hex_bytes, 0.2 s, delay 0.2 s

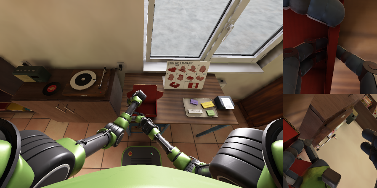R -104 831 323, -84 29 45, -53 -61 -59, 93, tips 0 -53 146, 12 58 146, -12 58 146. L -85 906 415, -2 100 0, -100 -2 4, 5, tips 0 12 144, 12 -11 146, -12 -10 146. Base. Head 0 58. Camera 946, 0 85 53, 100 0 0

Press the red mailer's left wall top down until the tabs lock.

7898927DC8008008000008007BC7D8800873800800873800800801800800800800EF680084E80E8007BE80E8007B180E800800800800800
